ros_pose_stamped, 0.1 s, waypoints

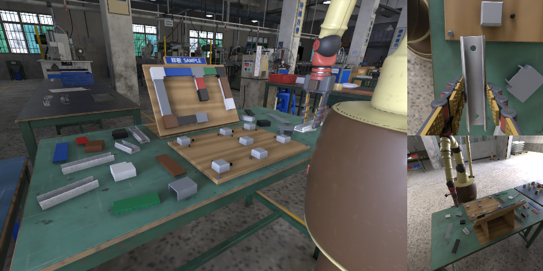R 282 -271 81, 0 -1 -100, 98 -20 0, 35. Base. Camera 98 597 307, 61 -71 -36, -75 -66 2
pose: {position: {x: 0.2817, y: -0.2713, z: 0.0811}, orientation: {x: 0.775, y: 0.632, z: -0.003, w: 0.004}}
gripper: {position: 0.0347}
base: {forward: 0.0000, left: 0.0000, turn_left: 0.000}

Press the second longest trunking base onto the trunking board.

pose: {position: {x: 0.3429, y: -0.2130, z: 0.0882}, orientation: {x: 0.776, y: 0.631, z: 0.000, w: 0.002}}
gripper: {position: 0.0013}
base: {forward: 0.0004, left: -0.0006, turn_left: 0.000}
